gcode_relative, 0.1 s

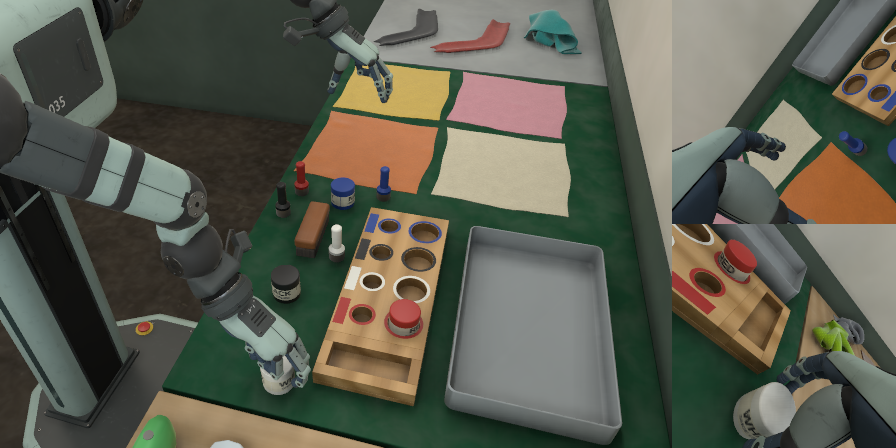R 512 -213 41, -1 0 -100, 97 -24 -1, 59, tips 13 4 105, 20 75 106, 5 75 105, -9 34 56. L 493 286 181, 0 0 -100, -100 0 0, 81, tips 13 11 103, 20 -89 104, 5 -89 105, -9 -34 56. Base. Camera 717 -619 681, -21 72 -66, 96 28 -1

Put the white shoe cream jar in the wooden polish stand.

T1 G91 G1 X0.0 Y0.0 Z0.0 A0.0 B0.0 C0.0 S51.0
